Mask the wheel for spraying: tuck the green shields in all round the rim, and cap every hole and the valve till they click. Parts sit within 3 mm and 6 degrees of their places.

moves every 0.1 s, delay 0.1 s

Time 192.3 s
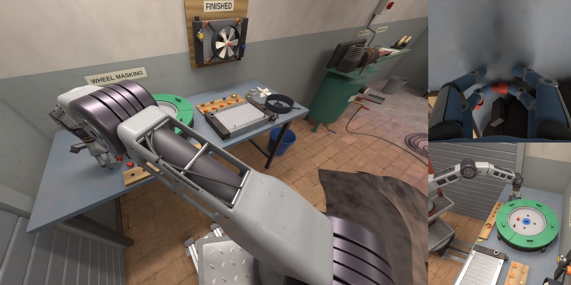C546 R386632354506600503455500589044t518470647i518530647m482521645r482479646e459538308

R498484497
R497476493499499500500
R496472490497499501500
R497461493494499503500
R501452500490498505500
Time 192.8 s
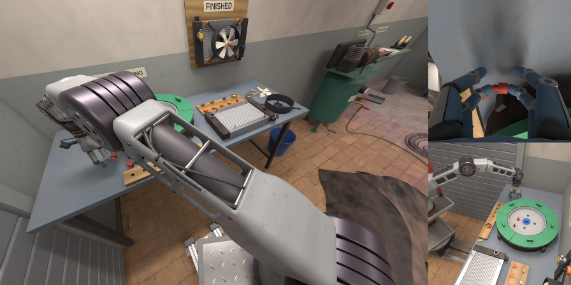C546 R385621351505600500454502589044t518470647i518530647m482521645r482479646e460533306

R507447511488497508500
R513450522487496510500
R521462536488496512500
R527477547488496513500
R531490553490496514500
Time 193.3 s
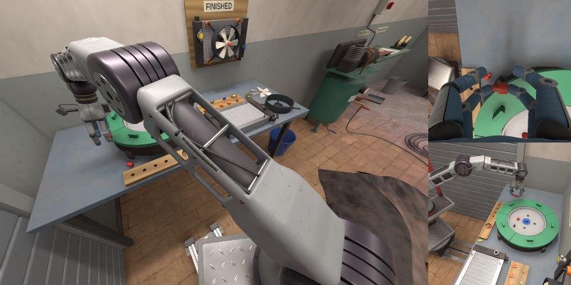C546 R391597362489597480447511584044t518470647i518530647m482521645r482479646e470525314

R532497554491496515500
R531501551493497516500
R529505547495497516500
R523511536497497514500
R517517526498498512500
